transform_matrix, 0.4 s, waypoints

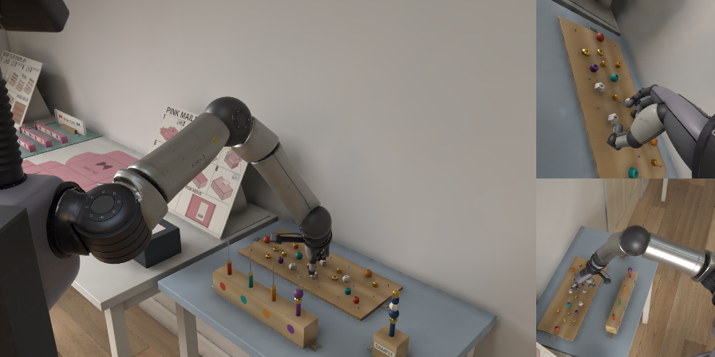R 475 -441 32, 0 0 -100, 100 -7 0, 22, tips 14 16 90, 13 63 92, 5 37 62, -8 34 55. Base. Camera -625 -527 764, 90 16 -41, 17 -99 -1
matrix: 0.067 0.998 -0.003 0.475 0.998 -0.067 0.003 -0.441 0.002 -0.003 -1.000 0.032; gripper: 0.022; thumb: 0.014 0.016 0.090; index: 0.013 0.063 0.092; middle: 0.005 0.037 0.062; ring: -0.008 0.034 0.055
base: 0.000 0.000 0.000

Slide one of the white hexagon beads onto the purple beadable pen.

matrix: 0.066 0.998 0.001 0.478 0.998 -0.066 0.001 -0.442 0.002 0.001 -1.000 0.028; thumb: 0.013 0.016 0.090; index: 0.014 0.063 0.091
